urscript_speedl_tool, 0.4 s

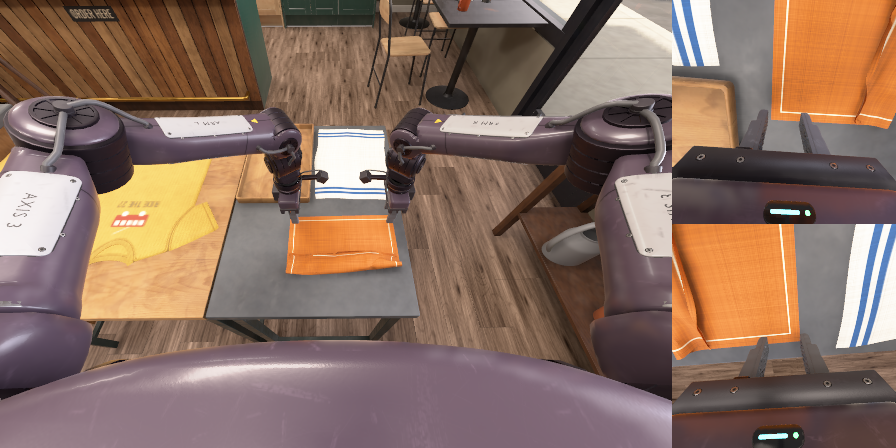R 157 598 420, -1 100 0, -1 0 100, 40. L -119 597 418, 0 100 -1, 1 -1 -100, 40. Base. Head 0 57. Camera 646, 0 84 54, 100 0 0

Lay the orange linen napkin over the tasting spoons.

speedl(in_tool([0.002, 0.052, 0.002, 0.00, 0.00, 0.00]), a=5) # right
rq_move(163) # right
speedl(in_tool([-0.002, -0.051, 0.002, 0.00, 0.00, 0.00]), a=5) # left
rq_move(163) # left
set_base([0.000, 0.000, 0.000])
set_head([0.00, 0.00])
